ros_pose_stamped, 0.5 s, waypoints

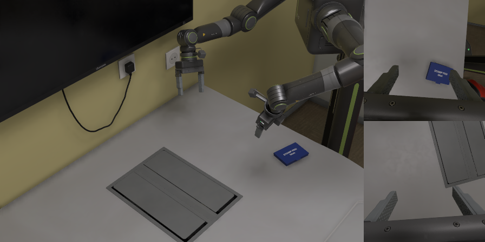R 613 220 314, -3 50 -86, 78 55 29, 98. L 355 472 331, 4 -43 -90, -70 -66 28, 90. Camera 687 1870 1497, -2 -78 -63, -100 4 -2
right_pose: {position: {x: 0.6133, y: 0.2204, z: 0.3144}, orientation: {x: -0.416, y: -0.871, z: -0.226, w: 0.128}}
right_gripper: {position: 0.0980}
left_pose: {position: {x: 0.3549, y: 0.4716, z: 0.3311}, orientation: {x: 0.905, y: -0.364, z: 0.099, w: 0.195}}
left_gripper: {position: 0.0900}

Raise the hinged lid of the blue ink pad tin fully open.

right_pose: {position: {x: 0.5974, y: 0.1974, z: 0.2072}, orientation: {x: -0.527, y: -0.775, z: -0.277, w: 0.212}}
left_pose: {position: {x: 0.2394, y: 0.4660, z: 0.2037}, orientation: {x: 0.852, y: -0.454, z: 0.200, w: 0.167}}
